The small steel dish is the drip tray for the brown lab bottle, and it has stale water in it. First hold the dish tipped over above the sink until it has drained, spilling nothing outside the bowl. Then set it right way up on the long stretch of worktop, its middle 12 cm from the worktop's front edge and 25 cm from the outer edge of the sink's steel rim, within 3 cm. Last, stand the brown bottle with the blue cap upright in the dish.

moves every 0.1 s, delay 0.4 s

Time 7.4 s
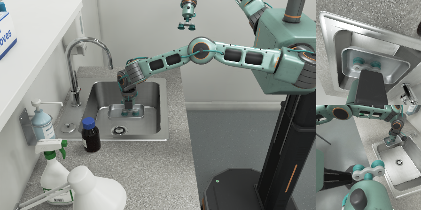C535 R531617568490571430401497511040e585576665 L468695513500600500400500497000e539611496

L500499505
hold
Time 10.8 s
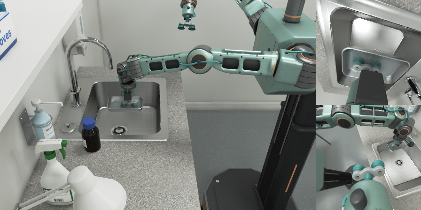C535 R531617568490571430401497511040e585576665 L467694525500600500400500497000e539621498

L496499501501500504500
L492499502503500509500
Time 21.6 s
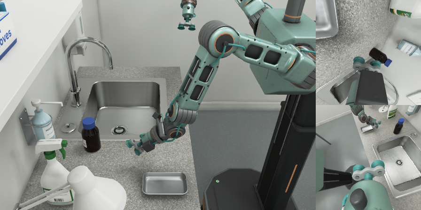C535 R531617568490571430401497511040e585576665 L475689454419558508442418502040e544584457

L467507527502502522500
L468506526501502521500
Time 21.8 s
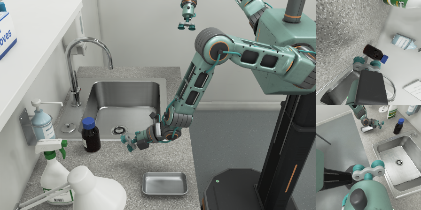C535 R531617568490571430401497511040e585576665 L468689459411544509456410502040e541590458

L476505519501501516500
L486504513501501510500
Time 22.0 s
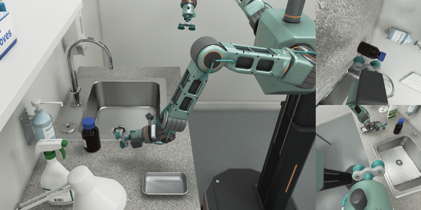C535 R531617568490571430401497511040e585576665 L460690465405529510471404502040e538598461

L494502507500500505500
L498500503500500502500
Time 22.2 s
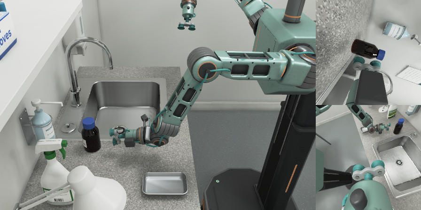C535 R531617568490571430401497511040e585576665 L453692470402513512487401500040e536609463

L500500500
hold
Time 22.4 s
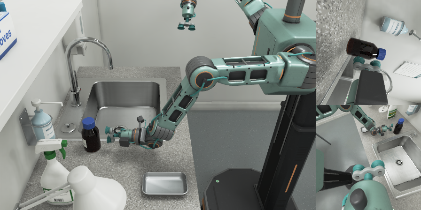C535 R531617568490571430401497511040e585576665 L448692474401503512497400500040e536618465

hold
hold
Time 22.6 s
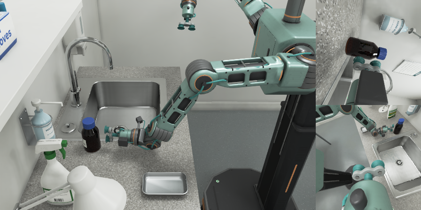C535 R531617568490571430401497511040e585576665 L447693475401500512500400500040e536621466

L494500500
L488500500500500500460
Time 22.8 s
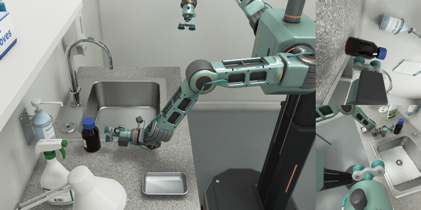C535 R531617568490571430401497511040e585576665 L447693475401500512500400500040e536622466

L486501500
L486502499
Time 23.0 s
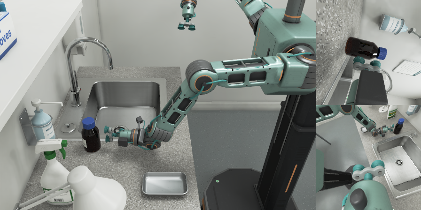C535 R531617568490571430401497511040e585576665 L447693475401500512500400500040e536622466

L489502500
L492502501
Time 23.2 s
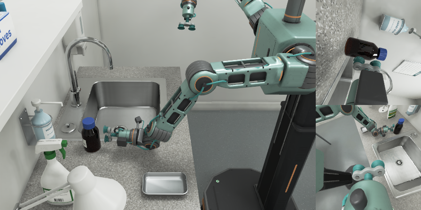C535 R531617568490571430401497511040e585576665 L446693475401500512500400500040e536622466

L495501501
L497501501
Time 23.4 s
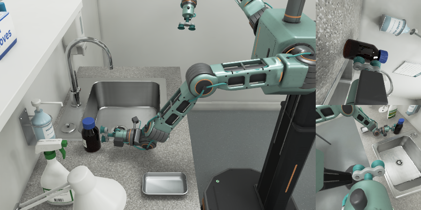C535 R531617568490571430401497511040e585576665 L442693475401500512500400500000e536624465

hold
hold
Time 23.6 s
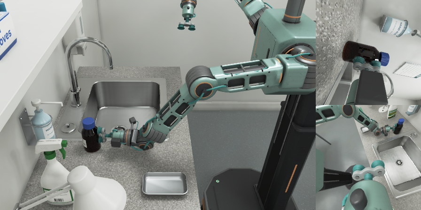C535 R531617568490571430401497511040e585576665 L440694475401500512500400500000e536627465

hold
hold
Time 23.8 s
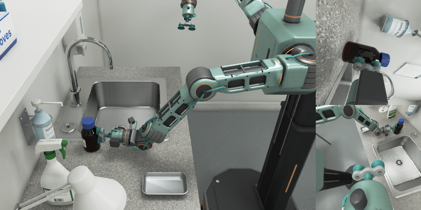C535 R531617568490571430401497511040e585576665 L439694475401500512500400500000e536628465

hold
L505497499499500496540
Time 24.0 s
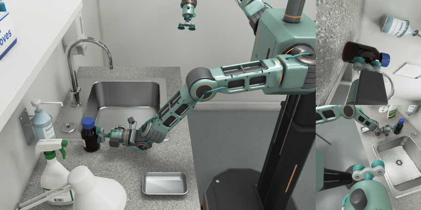C535 R531617568490571430401497511040e585576665 L439694475401500512500400500000e536628465

L511493498499499491500
L514487498499498485500
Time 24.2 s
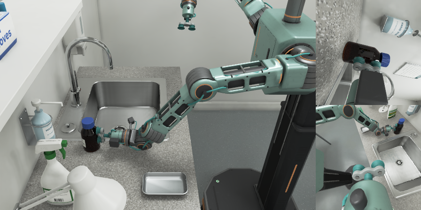C535 R531617568490571430401497511040e585576665 L439694475401500512500400500000e536628465

L513483499499498481500
L508481499498498478500
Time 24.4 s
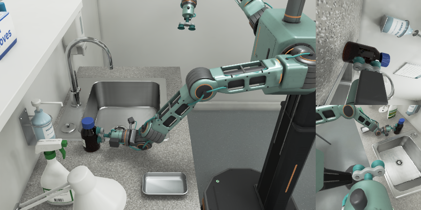C535 R531617568490571430401497511040e585576665 L439694475401501512499400500000e536628465

L503482501498499477500e507454499
L500482501498498478500
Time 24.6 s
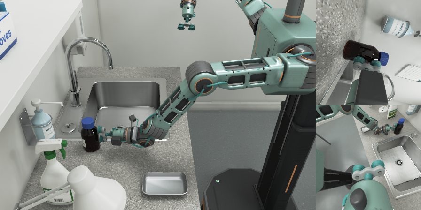C535 R531617568490571430401497511040e585576665 L442692475401509511491400501000e536622464

L499481502498498478500
L499481501498498478500
